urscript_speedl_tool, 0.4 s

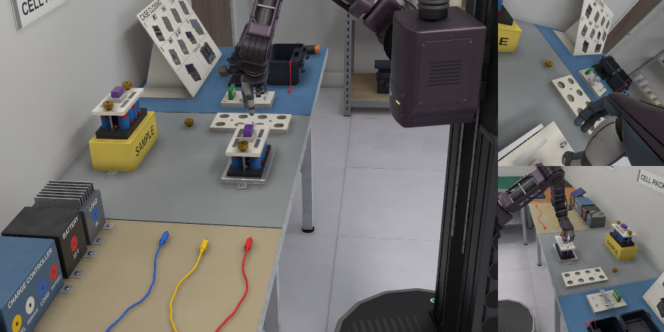R -32 646 1553, 1 100 -1, -11 1 99, 34, tips 13 16 104, 20 63 105, 5 63 105, -8 33 55, -18 32 50. Base. Camera 1562, -3 46 89, 100 5 0

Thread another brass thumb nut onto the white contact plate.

speedl(in_tool([0.056, 0.090, 0.022, -0.01, 0.01, -0.70]), a=5)
rq_move(145)
set_thumb([0.000, 0.000, 0.000])
set_index([0.000, 0.000, 0.000])
set_middle([0.000, 0.000, 0.000])
set_ring([0.000, 0.000, 0.000])
set_little([0.000, 0.000, 0.000])
set_base([0.000, 0.000, 0.000])
